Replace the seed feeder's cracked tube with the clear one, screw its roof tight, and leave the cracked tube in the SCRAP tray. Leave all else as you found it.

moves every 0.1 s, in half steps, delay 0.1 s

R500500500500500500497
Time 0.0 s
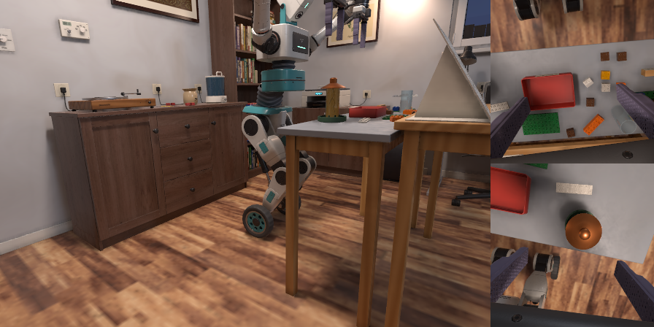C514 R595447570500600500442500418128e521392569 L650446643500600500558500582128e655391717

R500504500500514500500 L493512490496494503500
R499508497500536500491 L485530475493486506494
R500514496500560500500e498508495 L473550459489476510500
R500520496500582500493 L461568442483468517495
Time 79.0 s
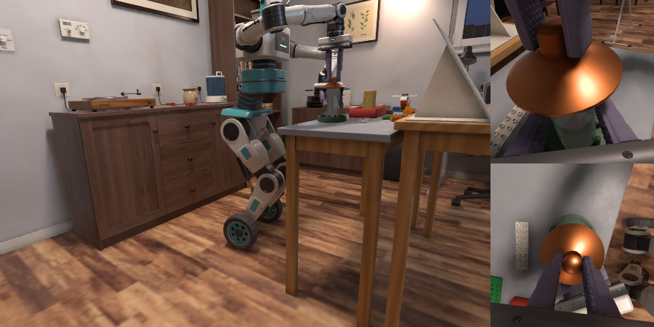C514 R594491562499600500433500574029e529435528 L593517555492547412400500509055e627452675

R501504498501618498500e494496499
R501504498501618498500
R501504498501618498500
R501504498501618498500
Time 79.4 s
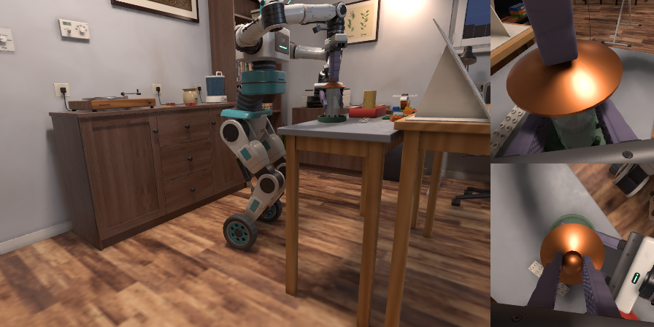C514 R594491562499600500516500599029e528435528 L593517555492547412400500509055e627452675

R499504497501618498500
R499504497501618498500
R499504497501618498500e496494498
R499504497501618498500
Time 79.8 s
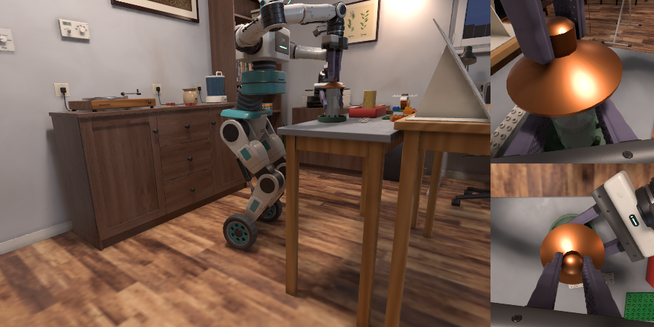C514 R594491562500600500587500549029e528434527 L593517555492547412400500509055e627452675

R498504499501618498500
R498504499501610498500
R498504499501568498500
hold
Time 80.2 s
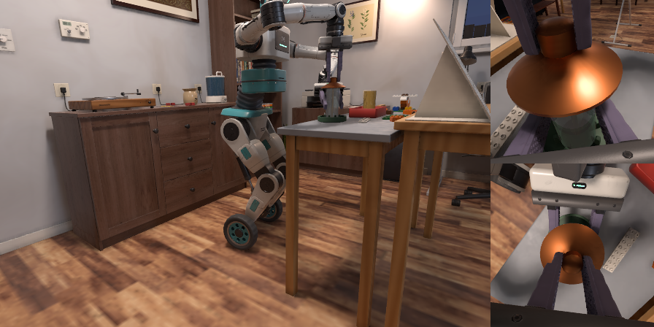C514 R593491562500600500595500470029e528433527 L593517555492547412400500509055e627452675

R501504498500504500500
hold
hold
R501500498500500500500
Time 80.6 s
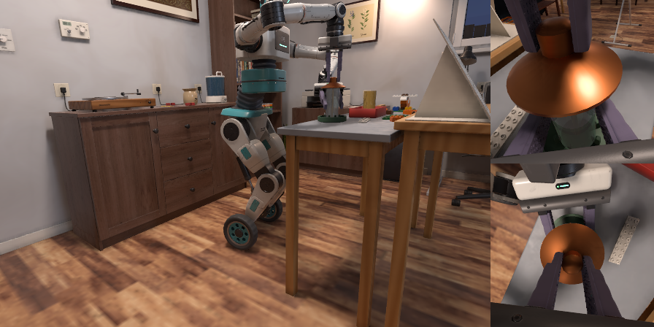C514 R593491562500600500594500465029e528434527 L593517555492547412400500509055e627452675

hold
hold
hold
R500500500
hold
hold
hold
R500500500500500500510
R500500500500500500508
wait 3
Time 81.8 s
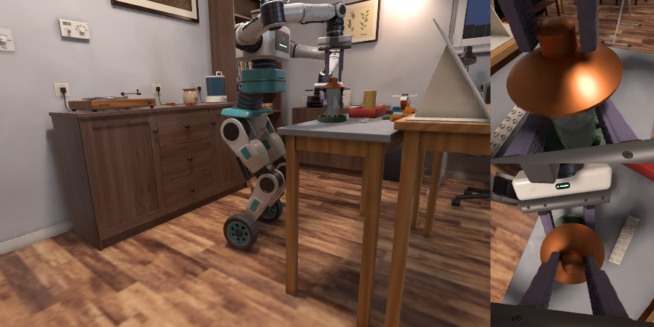C514 R593491562500600500594500465038e528433527 L593517555492547412400500509055e627452675

R501502498500468500500
R501504498500422500500
R500504500500394500500
R500500500500386500500
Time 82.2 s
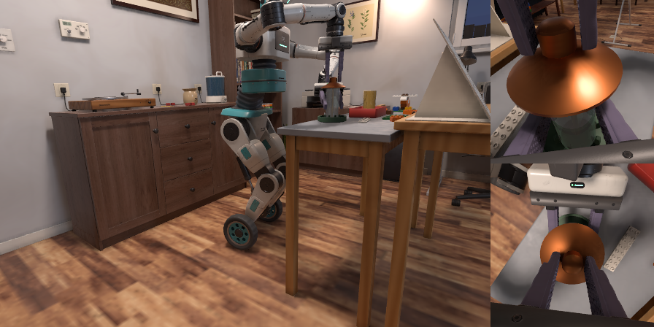C514 R593492562500600500600500503037e528435527 L593517555492547412400500509055e627452675

R500500500500384500500
R500500500500382500500
R502500501500382500500
R502500501500382500500e500498500
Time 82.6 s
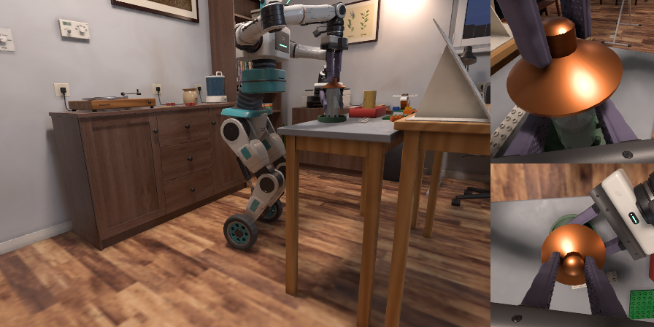C514 R593492562500600500561500579037e528436527 L593517555492547412400500509055e627452675

R500500500500382500500
R500500500498382499500
R500502500498382499500
R500500500500382500500
